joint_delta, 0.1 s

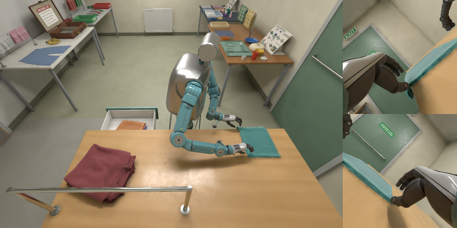R joints -9 53 -7 104 19 7 28, 501 -341 847, 68 24 -70, 66 23 72, 33, tips 15 23 124, 21 71 125, 4 71 125. L joints 38 -11 -91 81 -53 -98 89, 435 -120 848, 71 7 -70, -69 -7 -72, 32, tips 15 -23 124, 21 -70 126, 4 -70 126. Torso joints 279. Base. Camera 176 -1023 1793, -21 66 -72, 96 29 -1

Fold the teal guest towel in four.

R486508514517503487501503t500498500i500501500m500502500 L499499503513502493487504t500502500i500498500m500498500 B500500500
